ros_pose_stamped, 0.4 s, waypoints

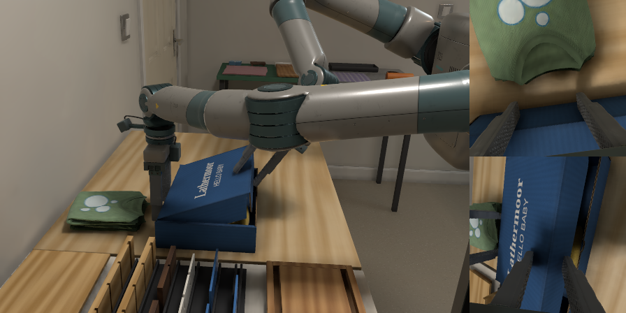R 549 18 127, 55 1 -83, -83 0 -55, 44. L 751 29 38, 1 0 -100, 0 -100 0, 87. Base. Camera 539 981 557, 4 -93 -37, -100 -5 3
right_pose: {position: {x: 0.5486, y: 0.0183, z: 0.1272}, orientation: {x: -0.678, y: 0.675, z: -0.201, w: 0.209}}
right_gripper: {position: 0.0444}
left_pose: {position: {x: 0.7509, y: 0.0290, z: 0.0384}, orientation: {x: -1.000, y: 0.002, z: -0.005, w: 0.002}}
left_gripper: {position: 0.0867}
base: {forward: 0.0000, left: 0.0000, turn_left: 0.000}

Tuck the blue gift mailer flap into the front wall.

right_pose: {position: {x: 0.5510, y: 0.0184, z: 0.1167}, orientation: {x: -0.677, y: 0.674, z: -0.205, w: 0.213}}
right_gripper: {position: 0.0439}
left_pose: {position: {x: 0.7495, y: 0.0288, z: 0.0377}, orientation: {x: -1.000, y: 0.001, z: -0.002, w: 0.001}}
